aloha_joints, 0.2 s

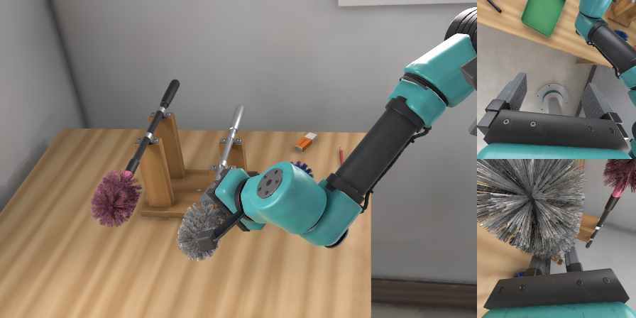R joints -21 74 61 -95 62 10, 890 -2 925, 68 -55 -49, 55 -7 83, 25. L joints -22 5 126 -43 37 -129, 513 192 1144, 44 -5 -90, 1 -100 6, 94. Camera 730 769 1575, 12 -80 -59, -99 -7 -10
[-0.389, 0.095, 2.201, -0.747, 0.639, -2.244, 1.00, -0.370, 1.294, 1.073, -1.663, 1.089, 0.179, 0.26]

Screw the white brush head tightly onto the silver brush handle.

[-0.388, 0.095, 2.200, -0.746, 0.638, -2.244, 1.00, -0.395, 1.348, 0.863, -1.345, 1.125, -0.206, 0.26]
